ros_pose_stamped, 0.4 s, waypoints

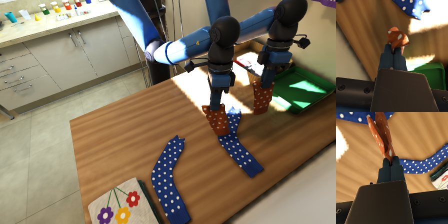R 608 -64 189, 21 -13 -97, 84 -48 25, 4. L 613 154 192, 20 -10 -97, -87 44 -22, 5. Base. Camera 876 -327 601, -60 21 -77, 43 90 -8
right_pose: {position: {x: 0.6083, y: -0.0639, z: 0.1894}, orientation: {x: 0.857, y: 0.500, z: 0.062, w: 0.109}}
right_gripper: {position: 0.0037}
left_pose: {position: {x: 0.6134, y: 0.1537, z: 0.1925}, orientation: {x: -0.519, y: 0.847, z: -0.097, w: 0.057}}
left_gripper: {position: 0.0046}
base: {forward: 0.0000, left: 0.0000, turn_left: 0.000}

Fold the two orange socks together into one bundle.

right_pose: {position: {x: 0.6141, y: -0.0804, z: 0.1871}, orientation: {x: 0.877, y: 0.455, z: 0.068, w: 0.136}}
right_gripper: {position: 0.0000}
left_pose: {position: {x: 0.6132, y: 0.1537, z: 0.1923}, orientation: {x: -0.519, y: 0.847, z: -0.097, w: 0.057}}
left_gripper: {position: 0.0065}
base: {forward: 0.0001, left: -0.0001, turn_left: 0.000}
